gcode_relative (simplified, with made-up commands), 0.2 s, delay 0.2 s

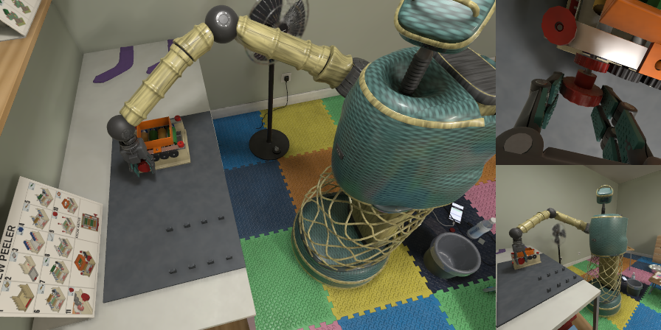R 919 -174 96, -1 1 -100, -100 -6 1, 52. Base. Camera 615 567 1012, -9 -58 -81, -98 20 -4

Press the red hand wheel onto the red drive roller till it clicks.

G91 G1 X-0.2 Y-0.2 Z0.0 A0.0 B0.0 C0.0 S69.9
